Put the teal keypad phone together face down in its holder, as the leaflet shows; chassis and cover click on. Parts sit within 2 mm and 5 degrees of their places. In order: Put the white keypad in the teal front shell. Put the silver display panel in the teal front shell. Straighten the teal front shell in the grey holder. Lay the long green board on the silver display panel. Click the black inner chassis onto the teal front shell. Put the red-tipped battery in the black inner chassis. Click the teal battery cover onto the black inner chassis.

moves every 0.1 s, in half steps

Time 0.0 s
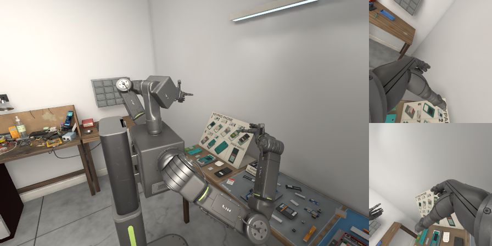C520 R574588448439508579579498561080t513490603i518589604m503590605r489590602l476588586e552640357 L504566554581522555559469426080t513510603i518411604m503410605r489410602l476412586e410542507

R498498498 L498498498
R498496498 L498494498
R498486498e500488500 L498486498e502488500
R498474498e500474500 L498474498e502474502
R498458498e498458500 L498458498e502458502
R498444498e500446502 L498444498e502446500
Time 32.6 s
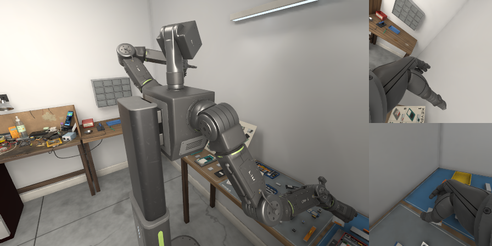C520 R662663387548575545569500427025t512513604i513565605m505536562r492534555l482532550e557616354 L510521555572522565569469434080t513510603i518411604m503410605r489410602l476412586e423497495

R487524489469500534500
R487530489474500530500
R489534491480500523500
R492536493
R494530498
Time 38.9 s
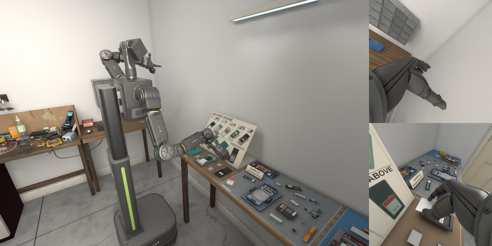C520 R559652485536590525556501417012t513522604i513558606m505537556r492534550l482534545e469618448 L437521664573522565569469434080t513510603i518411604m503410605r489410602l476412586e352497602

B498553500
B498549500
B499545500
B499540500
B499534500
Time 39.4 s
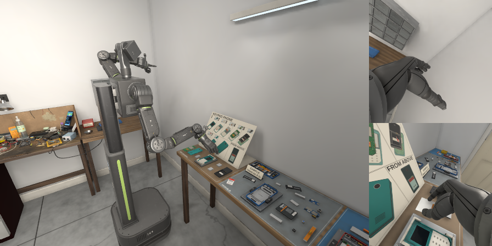C520 R545652505536590525556501417012t513522604i513558606m505537556r492534550l482534545e455618469 L423521684573522565569469434080t513510603i518411604m503410605r489410602l476412586e338497623

B499528500
B499522500
B499516500
B500509500
hold
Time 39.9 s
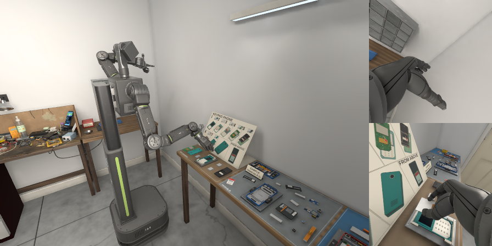C520 R540652513536590525556501417012t513522604i513558606m505537556r492534550l482534545e449618478 L418521692573522565569469434080t513510603i518411604m503410605r489410602l476412586e332497632

hold
hold
hold
hold
hold
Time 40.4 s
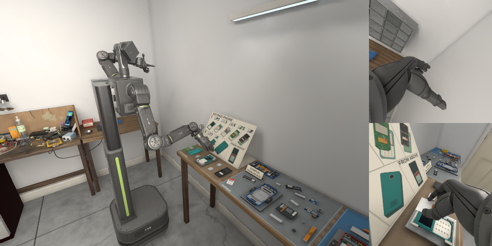C520 R541653512536590525556501417012t513522604i513558606m505537556r492534550l482534545e449618478 L419521691572522565569469434080t513510603i518411604m503410605r489410602l476412586e332497632

hold
hold
R498502498
R492512497
R486526497500502500500
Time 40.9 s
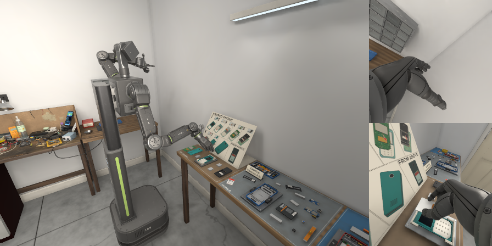C520 R540654512536590525555501417012t513522604i513558606m505537556r492534550l482534545e449618478 L419521691572522565569469434080t513510603i518411604m503410605r489410602l476412586e332497632

R480544497500504500500
R478554496
R480554497
R486542497500502500500
R492526497
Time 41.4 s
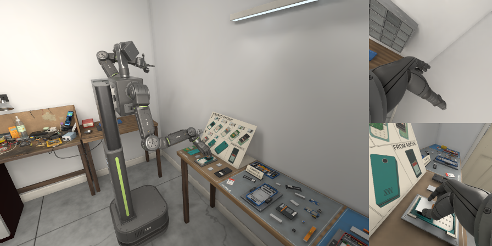C520 R537663512537590524554501416012t513522604i513558606m505537557r492534550l482534545e445620479 L419521691573522565569469434080t513510603i518411604m503410605r489410602l476412586e332497632

hold
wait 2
R498500500
hold
hold
R500508498500504496500
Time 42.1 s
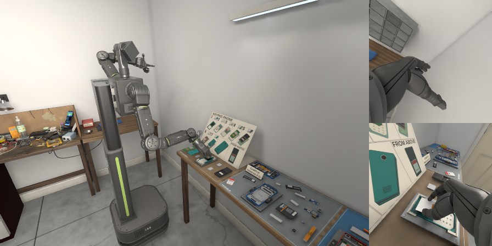C520 R537664512537590524554501416012t513522604i513558606m505537557r492534550l482534545e445620480 L419521691573522565569469434080t513510603i518411604m503410605r489410602l476412586e332497632

R500518498500506494500
R500522498502506494500
R500522498
R498516498
hold
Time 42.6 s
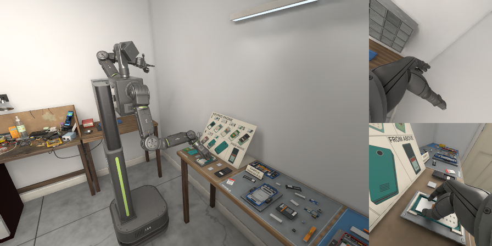C520 R537668512540589524551500414012t513522604i513558606m505537557r492534550l482534545e444621481 L419521691573522565569469434080t513510603i518411604m503410605r489410602l476412586e332497632

R498504498
hold
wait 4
R500502498
hold
hold
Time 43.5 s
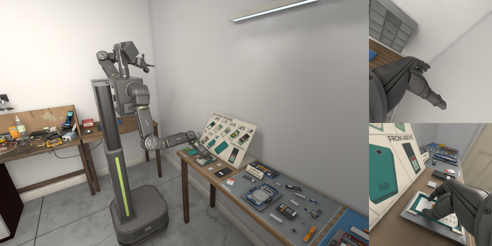C520 R537668512540588524551500414013t513522605i513557606m505537557r492534550l482534545e444621481 L418521691573522565569469434080t513510603i518411604m503410605r489410602l476412586e332497632

hold
Rt500504499i500496499m500500501r500500501l500500501
Rt500500499i500499499m500500502r500500502l500499502
Rt500496500i500503500m500501503r500500503l501498503
Rt500495500i499505500m500501503r500500503l500499503
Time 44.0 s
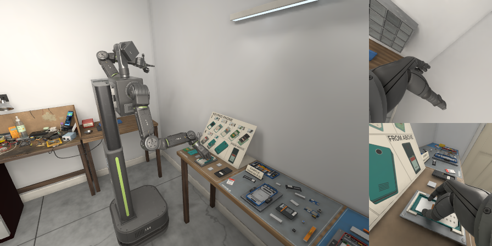C520 R537668512540589524551500414013t513521604i513557605m505537559r492534552l482533548e444621481 L418521691573522565569469434080t513510603i518411604m503410605r489410602l476412586e332497632

Rt500494500i499506500m500501503
Rt500493500i499507500r500500502
Rt499493501l500500501
Rt499493501i499507501m500499501
R500498498t498492501i499508501
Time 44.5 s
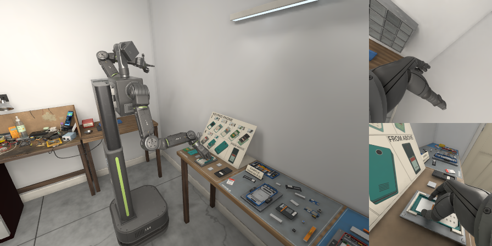C520 R537668512540588524551500414016t514519604i513559605m505537561r492534555l482533550e444621481 L418521691573522565569469434080t513510603i518411604m503410605r489410602l476412586e332497632

R500494498e504498494
R494486496t498491501i499508501m500500501e501496488
R487476491t498492501i499508501m500500501
R473470484t499496500i500504500
R462468475t500503500i500497500
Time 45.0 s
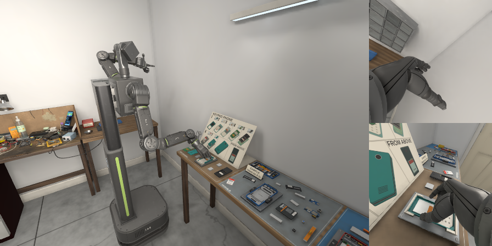C520 R535664510540589524551500414028t512511605i512567606m505537563r492534555l482533550e443620479 L419521691572522565569469434080t513510603i518411604m503410605r489410602l476412586e332497632

R460474475t501505500i501495500
R471484482
hold
hold
hold
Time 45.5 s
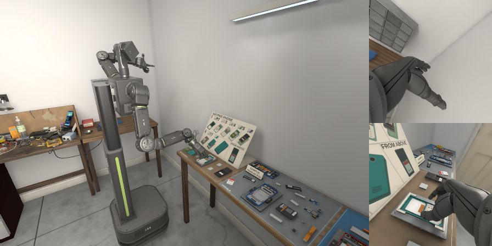C520 R531662508540589524551500414021t513516605i513563606m505537563r492534555l482533550e438619475 L418521691573522565569469434080t513510603i518411604m503410605r489410602l476412586e332497632

hold
hold
R491490507500500498500t500496500i500504500
R483482519502500496500t500494500i500506500e479508515
R463478539507500486500e450514530
R443480560514498479500
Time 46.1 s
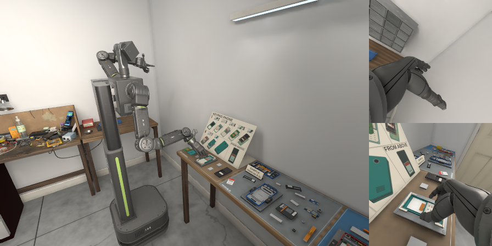C520 R529660510542587525551500414028t513511605i513568606m505537563r492534555l482533550e435620477 L419521691572522565569469434080t513510603i518411604m503410605r489410602l476412586e332497632

R430486575520498469500
R422490583523498464500e416504518
R417494590525496462500e429498509
R411498598523496464500e450494500
R410500604518496475500e459498515
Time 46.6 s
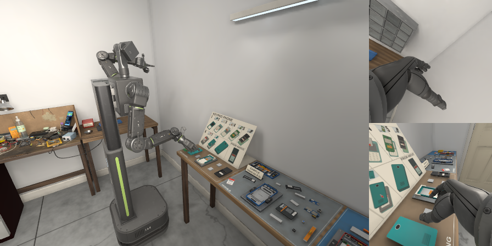C520 R515657527559572536552499415030t513510605i513569606m505537563r492534555l482533550e421621481 L418521691572522565569469434080t513510603i518411604m503410605r489410602l476412586e332497632

R410502604511496485500e461504533
R421502592504496496500e465508546
R432504579500498502500e470508548
R452506559
R467510538
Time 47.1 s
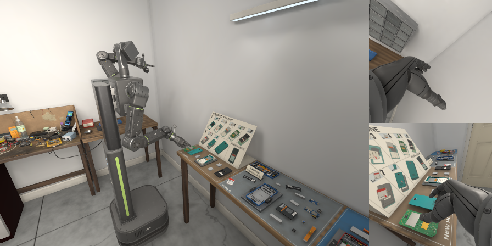C520 R500658545562568539554500416030t513510605i513569606m505537563r492534555l482533550e414622489 L418521692572522565569469434080t513510603i518411604m503410605r489410602l476412586e332497632

R482510521
hold
hold
hold
hold
R506506502498500504500
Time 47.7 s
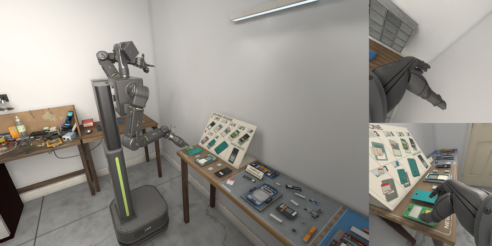C520 R498659548562568539554500416030t513510605i513569606m505537563r492534555l482533550e413623491 L418521691573522565569469434080t513510603i518411604m503410605r489410602l476412586e332497632

R512514507495500508500
R519522511493500516500
R525528516491500519500
R527536518488500521500
R525540518491500517500
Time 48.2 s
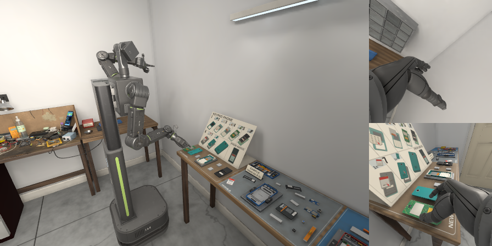C520 R501664550556575536554501416030t513510605i513569606m505537563r492534555l482533550e417624496 L418521691573522565569469434080t513510603i518411604m503410605r489410602l476412586e332497632

R519538513493500512500
R513530509
R508518503
hold
hold
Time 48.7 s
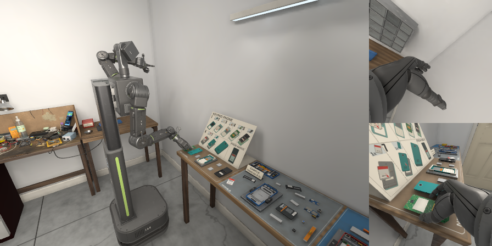C520 R504669552552579533554501416030t513510605i513569606m505537563r492534555l482533550e421625500 L418521691573522565569469434080t513510603i518411604m503410605r489410602l476412586e332497632

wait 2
Rt500507500i500496500
Ri500491500
Ri500496499
Rt500505499i500497499
Rt500506499i500494499m500500499
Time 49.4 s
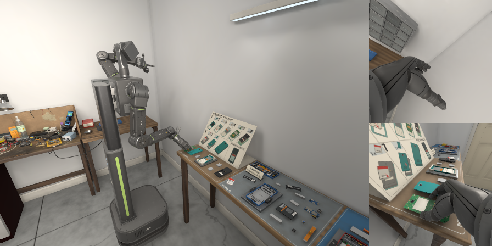C520 R504669552552579534554501416021t513516605i513563605m505537563r492534555l482533550e421625500 L418521691573522565569469434080t513510603i518411604m503410605r489410602l476412586e332497632

Rt500506499i500493500m500500497r500500498l501501498
R500492498i500494499
R502476496t500505499m500500497r500500498
R514458479502500496500t500504499m500500497r500500498l500500498
R530444452505500492500r500500498l500500498e507496456
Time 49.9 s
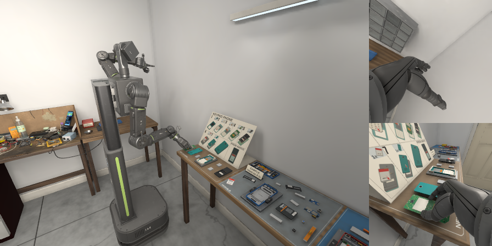C520 R505667552552579534554501416018t513518604i513561605m505537559r492534553l483533548e421625500 L418521692573522565569469434080t513510603i518411604m503410605r489410602l476412586e332497632

R548446419507500488500m500500498r500500498e513492433
R564456394509502487500r500501498e520488417
R575470381507500488500e527482412
R581482374e536480412
R584492372498500500500e546476417
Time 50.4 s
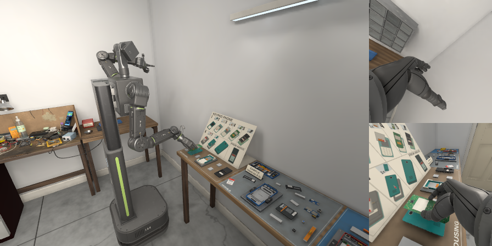C520 R516659533557573537554501416019t513517604i513561605m505537557r492535550l482533546e424623485 L418521691573522565569469434080t513510603i518411604m503410605r489410602l476412586e332497632

R584500372493500508500e554476426
R577510381491502511500t500506499m500500499l500501499e555476438
R568522399491502511500t500507499i501494499e550478451
R550530423t500508499i501492499m500500498r499500498
R532534450496500506500t500509499i501491499m500500498l500501498
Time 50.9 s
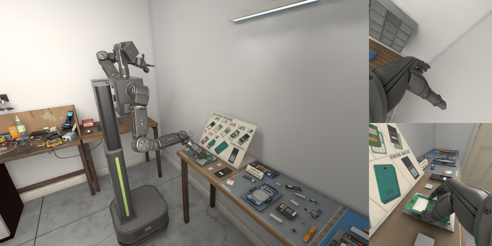C520 R530662511553578533553500415019t513518604i513561605m506537556r492535550l482534545e434618473 L419521691573522565569469434080t513510603i518411604m503410605r489410602l476412586e332497632

R514528473t501510498i501490498m500500498
R505518488t501509498i501491498m500501498r500501498
Rt500505499i500495499r500501499
Ri500496499m500500501r500500501l500499501
hold
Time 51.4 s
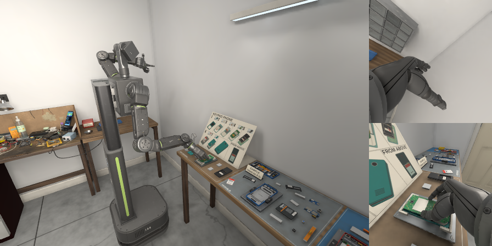C520 R532665508552579533553500415019t513517604i512561605m506538554r491536548l482535544e435618472 L418521691573522565569469434080t513510603i518411604m503410605r489410602l476412586e332497632

Rm500499502
hold
R498502500
R500504502500502500500
R500506502
R500508502
hold
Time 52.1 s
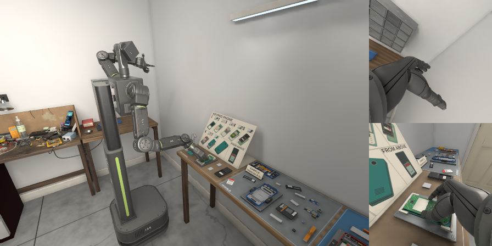C520 R532666508552579532553500415018t512518604i512561605m506537555r491535549l482534545e435618473 L419521691573522565569469434080t513510603i518411604m503410605r489410602l476412586e332497632

R500504500
hold
hold
R498500498
hold
hold
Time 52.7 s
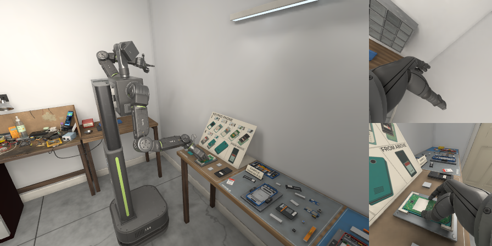C520 R532667508552579532553500415018t512518604i512561605m506537555r491535549l482534545e435619473 L419521691573522565569469434080t513510603i518411604m503410605r489410602l476412586e332497632

hold
hold
R500498500498502502500
hold
hold
R500500500500500500500
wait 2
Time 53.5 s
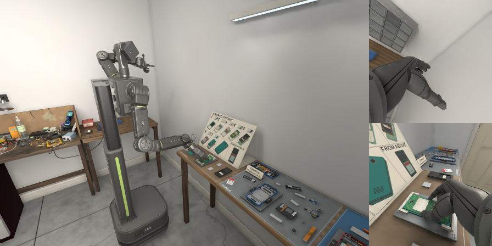C520 R532667509551580531552500415018t512518604i512561605m506537555r491535549l482534545e435619474 L419521691573522565569469434080t513510603i518411604m503410605r489410602l476412586e332497632

hold
Rt501504499i501496499m500500501r500500501l501500501
Rt501500500i501500500m500500504r500498503l500500502
Rt500496500i500504500m500500505r500499503l500500503
Rt500494500i500506500m500500505l500500503
Rm500500504r500500502
Rt500496500
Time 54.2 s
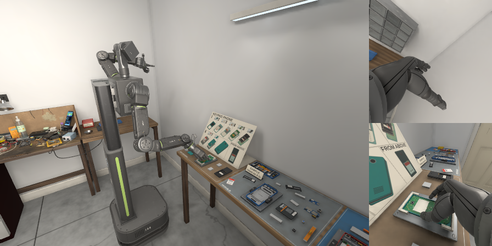C520 R532667508551580531552500415025t512513604i513566605m506537561r491534552l482534548e435619474 L419521691573522565569469434080t513510603i518411604m503410605r489410602l476412586e332497632

Rr500500502l500500501
Rr500500502
R498496498
R498490498
R494482496r500500501
R487472491
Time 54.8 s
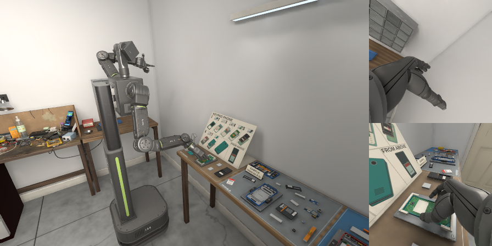C520 R532665508551580531552500415028t513511604i513567605m506537562r491534555l481534549e435619473 L419521691573522565569469434080t513510603i518411604m503410605r489410602l476412586e332497632

R473468482
R462468475
R462476475e468484468
R471484482e480488476
hold
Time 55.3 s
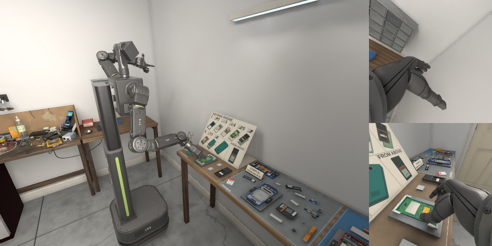C520 R526660505552580531552500415028t513511604i513567605m506537562r491534555l481534549e430616468 L418521691573522565569469434080t513510603i518411604m503410605r489410602l476412586e332497632

hold
hold
hold
hold
R507494488t500496500i500504500
R516486475502500496500
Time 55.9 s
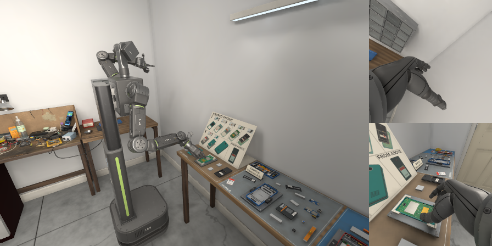C520 R526660504551580531552500415028t513511604i513567605m506537562r491534555l481534549e430616467 L418521691573522565569469434080t513510603i518411604m503410605r489410602l476412586e332497632

R532484450507500490500
R546484425511498483500e505474460
R559488402516498477500e505470454
R568490389518498473500e511468455
R573492385514498479500
